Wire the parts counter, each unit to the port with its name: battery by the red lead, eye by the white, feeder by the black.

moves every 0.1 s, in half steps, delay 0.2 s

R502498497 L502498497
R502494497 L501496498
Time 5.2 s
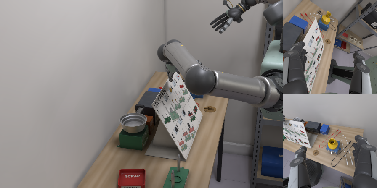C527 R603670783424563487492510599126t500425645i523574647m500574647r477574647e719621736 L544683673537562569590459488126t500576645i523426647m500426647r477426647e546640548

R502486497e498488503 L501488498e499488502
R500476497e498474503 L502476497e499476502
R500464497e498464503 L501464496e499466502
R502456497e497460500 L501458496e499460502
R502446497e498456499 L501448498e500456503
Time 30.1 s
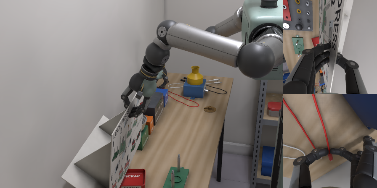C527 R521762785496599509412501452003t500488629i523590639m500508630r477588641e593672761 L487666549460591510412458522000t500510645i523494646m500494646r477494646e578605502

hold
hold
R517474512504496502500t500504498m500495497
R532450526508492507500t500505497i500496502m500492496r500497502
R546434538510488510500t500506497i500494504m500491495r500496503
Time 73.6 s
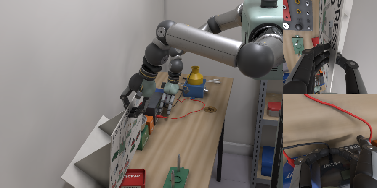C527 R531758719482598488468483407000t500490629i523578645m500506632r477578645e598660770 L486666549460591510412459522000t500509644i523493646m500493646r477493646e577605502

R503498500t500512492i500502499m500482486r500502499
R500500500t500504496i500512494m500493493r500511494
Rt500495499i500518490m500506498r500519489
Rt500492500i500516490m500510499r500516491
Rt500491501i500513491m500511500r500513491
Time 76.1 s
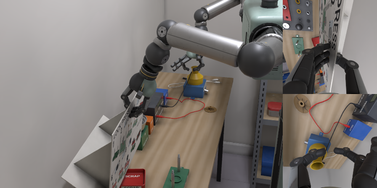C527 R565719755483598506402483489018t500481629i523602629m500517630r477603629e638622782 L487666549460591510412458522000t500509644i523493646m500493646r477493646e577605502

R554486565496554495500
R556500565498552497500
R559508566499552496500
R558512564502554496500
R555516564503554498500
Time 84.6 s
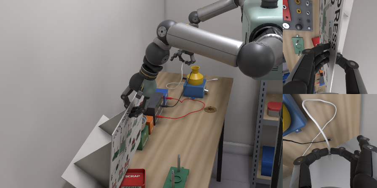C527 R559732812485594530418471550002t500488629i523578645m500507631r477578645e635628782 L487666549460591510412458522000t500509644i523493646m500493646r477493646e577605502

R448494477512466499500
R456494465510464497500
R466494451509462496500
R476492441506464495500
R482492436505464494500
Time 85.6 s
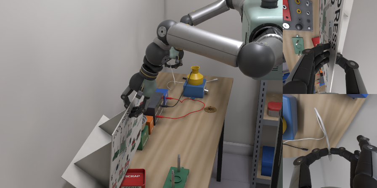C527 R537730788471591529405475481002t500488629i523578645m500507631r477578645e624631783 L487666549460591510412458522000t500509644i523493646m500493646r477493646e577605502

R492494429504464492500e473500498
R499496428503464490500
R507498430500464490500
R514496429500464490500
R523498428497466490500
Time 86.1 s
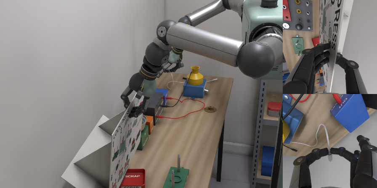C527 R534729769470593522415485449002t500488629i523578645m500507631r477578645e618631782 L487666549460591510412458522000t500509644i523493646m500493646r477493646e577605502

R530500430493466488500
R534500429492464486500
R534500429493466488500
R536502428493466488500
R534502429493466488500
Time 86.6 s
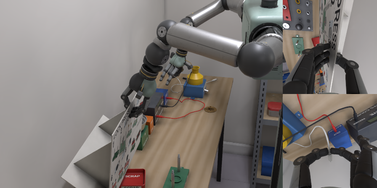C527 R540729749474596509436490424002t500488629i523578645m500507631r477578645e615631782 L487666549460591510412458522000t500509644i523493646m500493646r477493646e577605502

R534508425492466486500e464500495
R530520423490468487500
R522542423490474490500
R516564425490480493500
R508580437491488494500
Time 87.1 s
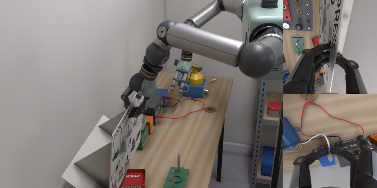C527 R549731728485599495462490408002t500488629i523578645m500507631r477578645e607633780 L487666549460591510412458522000t500509644i523493646m500493646r477493646e577605502

R500584447490496497500t500506497m500490494
R499574456492500499500t500508496m500488493
R500554467493500500500t500509495m500486491
R501528484496500501500t500510494m500484490
Rt500509495i500499500m500485491
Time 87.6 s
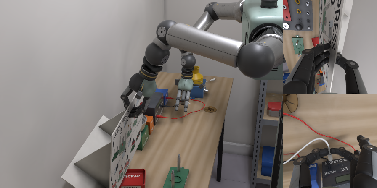C527 R551752710492599486471484406001t500488629i523578645m500507631r477578645e595644774 L487666549460591510412459522000t500509644i523493646m500493646r477493646e577605502

Rt500505497i500499501m500490495r500499501
hold
hold
Rt500506497m500490494
hold
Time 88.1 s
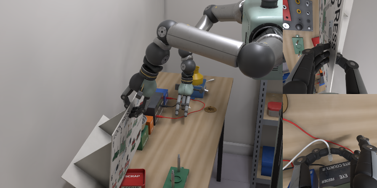C527 R551756708491598484471482406001t500488629i523578645m500507631r477577645e594646773 L487666549460591510412458522000t500509644i523493646m500493646r477493646e578605502

hold
R502498503
hold
hold
hold
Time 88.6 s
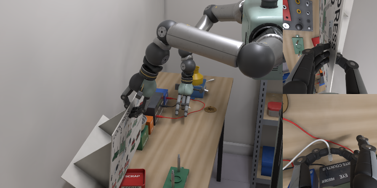C527 R551756709491598484471482406001t500488629i523577646m500507631r477577646e594646773 L487666549460591510412458522000t500509644i523493646m500493646r477493646e578605502

R484500485503502508500
R464504469505504516500
R446506465507504520500e458516474
R437508472507504520500e456516471
R440508490504504512500e465510476
R455508506501502504500
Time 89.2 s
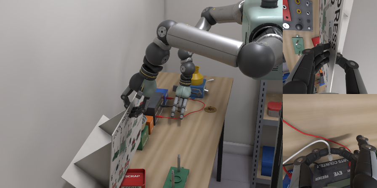C527 R543757704482598488470483406001t500488629i523577646m500507631r477577646e589649770 L487666549460591510412458522000t500509644i523493646m500493646r477493646e577605502

R474502509500500503500
hold
hold
hold
hold
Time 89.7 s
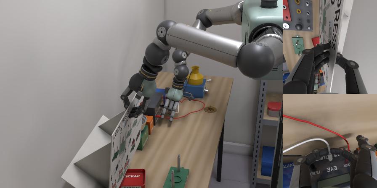C527 R532759703476597490470483406001t500488629i523577646m500507631r477577646e584650767 L487666549460591510412458522000t500509644i523493646m500493646r477493646e578605502

hold
R498498504500500503500
R494496505
R494498505500502503500
R494502502
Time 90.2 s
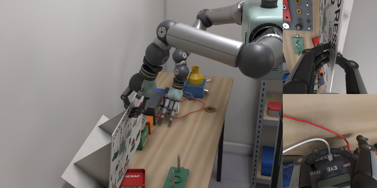C527 R532758703475596490470482406001t500488629i523577646m500507631r477577646e584650767 L487666548460591510412458522000t500509644i523493646m500493646r477493646e578605502

R495504504
R494504502
R494502502
R494500502
R495498504
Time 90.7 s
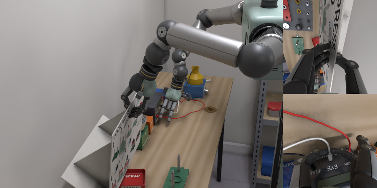C527 R530759704474596490469482406001t500488629i523577646m500507631r477577646e584650766 L487666548460591510412458522000t500509644i523493646m500493646r477493646e578605502

R495496504
R495496504
R495496504i500500499m500489493r500501499
R495496504t500508496m500487492
R495498504t500509495m500485491
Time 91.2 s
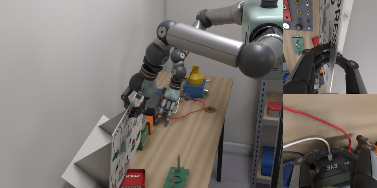C527 R528759704474596490470482406001t500488629i523577646m500507631r477577646e583650766 L487666548460591510412458522000t500509644i523493646m500493646r477493646e578605502

Rt500510494m500484489
Rt500511493i500501500m500482488
Rt500512492m500481486
R492496503
R486496505t500512493
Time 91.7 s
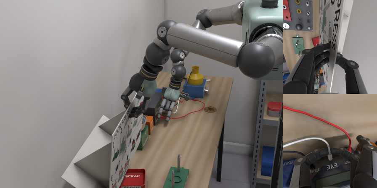C527 R528759704474596490470482406000t500489628i523577645m500507630r477578645e583650766 L487666548460591510412458522000t500509644i523493646m500493646r477493646e577605502

R483496508m500481487
R483494508
R480494507
R476494508501500502500
R472494509
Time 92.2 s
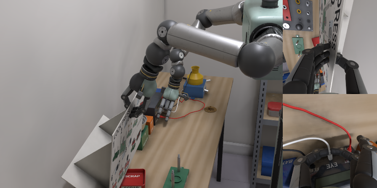C527 R527759705475596490470482406000t500489628i523578645m500507630r477578645e583650766 L487666548460591510412458522000t500509644i523493646m500493646r477493646e577605502

R468492511
R464490512 Li500513494m500511496
R460490513
R454490515
R452490516
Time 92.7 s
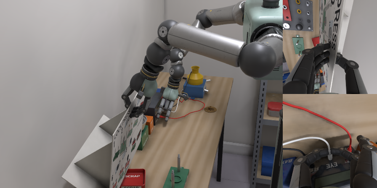C527 R527759705476597490471483406000t500489628i523578645m500507630r477578645e582650765 L487666548460591510412458522000t500509644i523493646m500493646r477493646e577605502

R452488516
hold
hold
R464492512
R476494508
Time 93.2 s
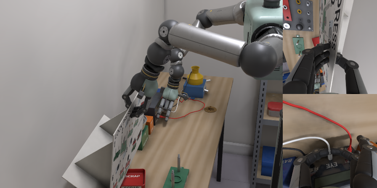C527 R527759705476597490471483406000t500489627i523578645m500507630r477578645e581650765 L488666548459591510412458522000t500509644i523493646m500493646r477493646e577605502

R486494505
R494496502
R498498501
R503498500
R503496500
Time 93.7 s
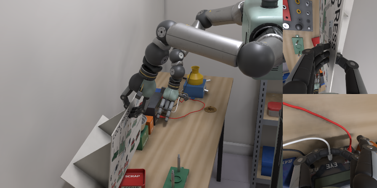C527 R527759705474596490470483406000t500489628i523578645m500507630r477578645e582651766 L486666549460591510412459522000t500509644i523493646m500493646r477493646e577605502

hold
R503498500t500510495i500499500m500483489
Rt500506497m500488493r500499501
Rt500505498m500490495
Rr500499500
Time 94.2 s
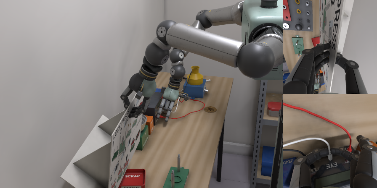C527 R527759705474596490470483406000t500489628i523577645m500507630r477578645e583651766 L487666549460591510412458522000t500509644i523493646m500493646r477493646e577605502

R504498499
hold
R506500501t500507497i500501500m500489493r500501500
Rt500508495m500487491
Rt500509495m500485490
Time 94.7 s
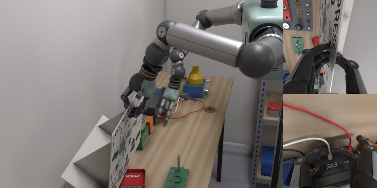C527 R527759705474596490470483406001t500489629i523577645m500507631r477576645e583651766 L487666549460591510412458522000t500509644i523493646m500493646r477493646e578605502

Rt500510494m500483488
R507498500t500512493m500481486
R509498498t500512492m500480485
hold
hold
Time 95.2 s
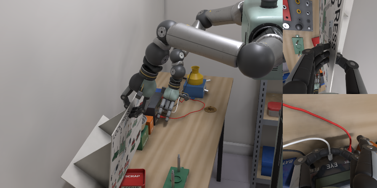C527 R527759705474596490470483406000t500490628i523578645m500507631r477577645e583651766 L487666549460591510412458522000t500509644i523493646m500493646r477493646e578605502

R503498500
R498496501
R494496502
R491496504t500508495i500499500m500484490e489492496
R486494505t500509495m500483489 Lt500476485m500512494
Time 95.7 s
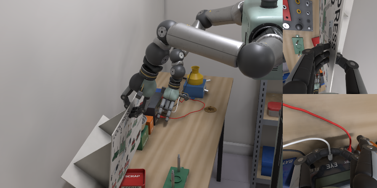C527 R527759705475596490470483406000t500490628i523578645m500507631r477577645e583651766 L487666549460591510412458522000t500509644i523493646m500493646r477493646e578605502

R482494506t500510494m500481488
R477494510t500512493m500480486
R473494510i500501500
R468492511
R464492512
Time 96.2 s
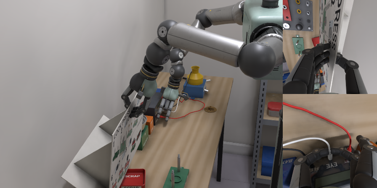C527 R527759705475596490470483406000t500490628i523577645m500507631r477577645e582650765 L487666548460591510412458522000t500509644i523493646m500493646r477493646e577605502

R460492513
R455490514
R452488516
R448488517
hold
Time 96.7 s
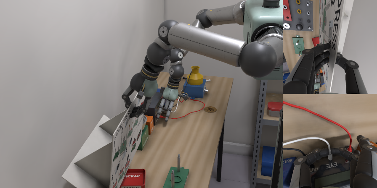C527 R527759705476597490471483406000t500490627i523578645m500507631r477577645e581650765 L488666548459591510412458522000t500509644i523493646m500493646r477493646e577604502

R448488517
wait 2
R448486517
R447484520
R448482521
R448482521
hold
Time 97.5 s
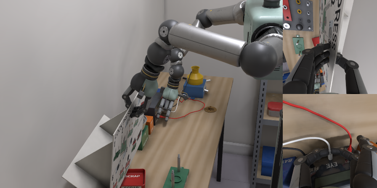C527 R527759705476597490471483406000t500490628i523578645m500508631r477577645e581650765 L488666548459591510412458522000t500509644i523493646m500493646r477493646e577604502

hold
R448480521
R450478523
R448478524
R449476526
hold
Rt500512492m500478484
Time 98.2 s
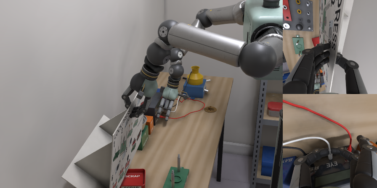C527 R527758705477597490471483406000t500490628i523578645m500508632r477577645e581650765 L488666548459591510412458522000t500509644i523493646m500493646r477493646e577604502

hold
hold
R463484518
R474488512
R486492508
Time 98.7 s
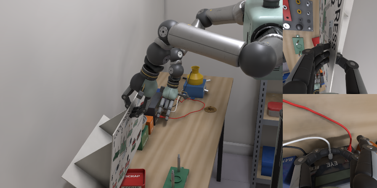C527 R527758705477597490471483406001t500490629i523578645m500508632r477577645e582650765 L487666548459591510412458522000t500509644i523493646m500493646r477493646e577604502

R494494505
R500496503
R504498499
R509500498
R510500497
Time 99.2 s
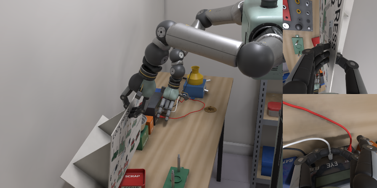C527 R527758705474596490470483406000t500490628i523578645m500508632r477577645e583650766 L486666549460591510412459522000t500509644i523493646m500493646r477493646e577605502

Rt500511494m500480486
Rt500512492m500479484
hold
hold
R509500498
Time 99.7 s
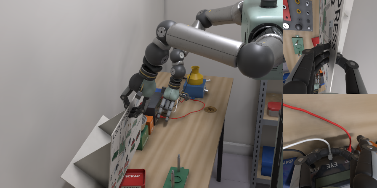C527 R527759705474596490470482406000t500490628i523578645m500507632r477577645e583650766 L487666549460591510412458522000t500509644i523493646m500493646r477493646e578605502

R508500497
hold
R509500498
hold
hold
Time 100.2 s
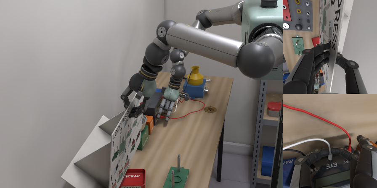C527 R527759705474596490470482406000t500490628i523578645m500507632r477577645e583651766 L487666549460591510412458522000t500509644i523493646m500493646r477493646e578605501

R501496502t500514491m500476481
R496494505t500516489m500473478
R489494506
R483492508t500514491m500475480
R477492510t500515490m500473477
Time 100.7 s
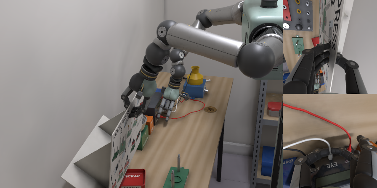C527 R527759705475596490470483406000t500491628i523578645m500508632r477577645e583650766 L487666548460591510412458522000t500509644i523493646m500493646r477493646e578605502

R472490513
R466488515
R462486516
R456486518
R452484519
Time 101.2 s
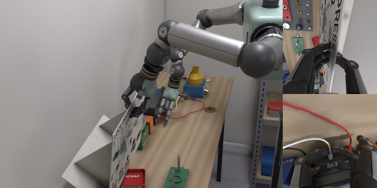C527 R527758705476597490471483406000t500491627i523578645m500508632r477577645e583650765 L487666548460591510412458522000t500509644i523493646m500493646r477493646e577605502

R447482522e488486497
R442482523e485482496
R438480524e486486495
R435478526
hold
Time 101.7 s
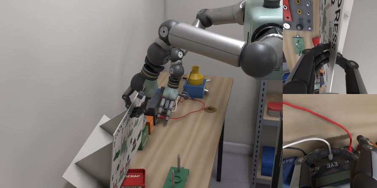C527 R527758705477597490471483406000t500491627i523578645m500508632r477577645e581650765 L488666548459591510412458522000t500509644i523493646m500493646r477493646e577605502

hold
R434482525
R434484525
R435486524
R435488524
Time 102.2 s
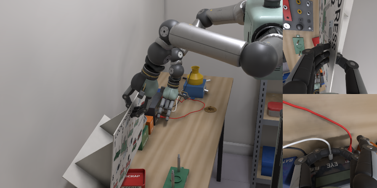C527 R527758705477597490471483406000t500491627i523578645m500508632r477577645e581650765 L488665548459591510412458522000t500509644i523493646m500493646r477493646e577604502

R434490522
R434492522
R437490520
R445490516
hold
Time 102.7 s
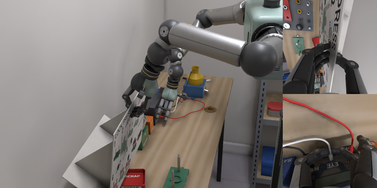C527 R526760706476597490471483406000t500491627i523578645m500508632r477578645e581650765 L488666548459591510412458522000t500509644i523493646m500493646r477493646e577604502

hold
hold
hold
R460490513
R474492509
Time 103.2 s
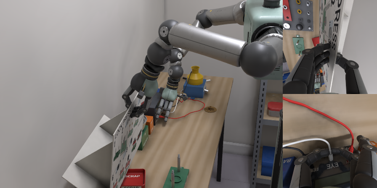C527 R526760706476597490471483406000t500491627i523578645m500508632r477578645e581650764 L488666548459591510412458522000t500509644i523493646m500493646r477493646e577604502

R485494506
R494496502
R502498499
R506498498
R506498498
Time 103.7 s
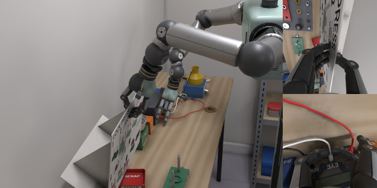C527 R526760706474596490470483406000t500491627i523578645m500508631r477577645e582651765 L486666549460591510412459522000t500509644i523493646m500493646r477493646e577604502

hold
hold
R504500499t500513492i500502499m500475480r500503499
Rt500504497i500512494m500488490r500505498
R504500499t500494501i500519488m500503497r500515491
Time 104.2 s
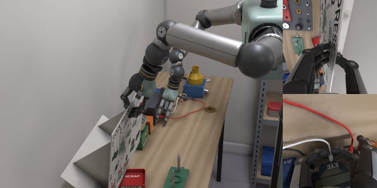C527 R526760705474596490470483406000t500491627i523578645m500508632r477577645e583651766 L487666549460591510412458522000t500509644i523493646m500493646r477493646e578605502

Rt500491502i500518488m500509499r500515491
Rt500490502i500513491m500510499r500513491
Ri500509493r500513491
Rt500497501m500503501r500510492
R503494500500500503500
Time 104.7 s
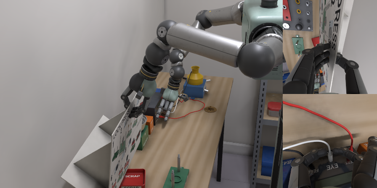C527 R526760705474596490470483406015t500483628i523600632m500516630r477594636e583651765 L487666548460591510412458522000t500509644i523493646m500493646r477493646e578605502

R513472498503502510500i500503498m500499500
R528446497506504518500
R539426508509504518500i500502498e536470531
R544422525510506517500e542464533
R541436552509508508500e552464533
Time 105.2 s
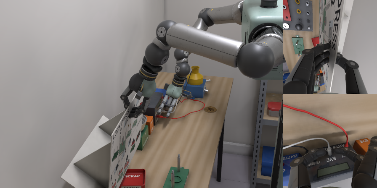C527 R530752705466594494470483406019t500481629i523602629m500517630r477603629e587649768 L487666549460591510412459522000t500509644i523493646m500493646r477493646e578605502

R539452576509510498500e554460532
R536460585511510494500
R535462586511510494500
R533462588510512493500
R536462585510510493500
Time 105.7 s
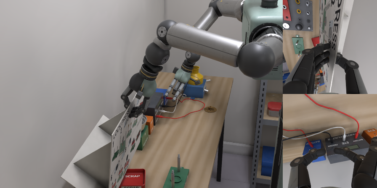C527 R540736723463593506463491408018t500481629i523603629m500517630r477603629e601639778 L487666549460591510412459522000t500509644i523493646m500493646r477493646e577605502

R535462586510510493500
R535462586510510493500
R530466587509510496500
R530472590509510496500
R526480595508510494500
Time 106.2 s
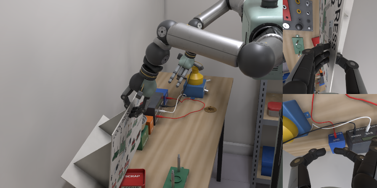C527 R549726747469594517454501411018t500481629i523603629m500517630r477603629e620631782 L487666549460591510412458522000t500509644i523493646m500493646r477493646e578605502

R524490595508510494500
R518498597508510497500
R513504598507508500500
R513508600507508500500
R514508599504508499500
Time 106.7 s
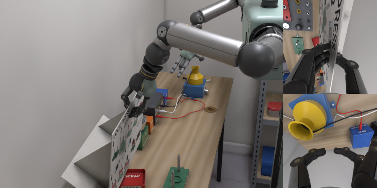C527 R555723774475593526446509416018t500481629i523603629m500517630r477603629e635627782 L487666549460591510412458522000t500509644i523493646m500493646r477493646e577605502

R513508598504506499500
R513510598503506500500
R515520594504508502500
R519530588504508502500e500510500 Le500498500
R522550576504506499500
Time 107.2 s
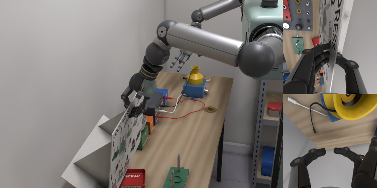C527 R558726802478592531441513421018t500481629i523603629m500517630r477603629e641626782 L487666549460591510412458522000t500509644i523493646m500493646r477493646e577605502

R526566565504506499500
R529574556504506499500
R528574551506508501500
R524562542
R518544531503504500500
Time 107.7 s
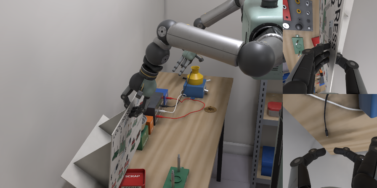C527 R565743821481591536436516425018t500481629i523603629m500517630r477603629e637628782 L487666549460591510412458522000t500509644i523493646m500493646r477493646e577604502

R512520516
hold
R503498498
hold
hold
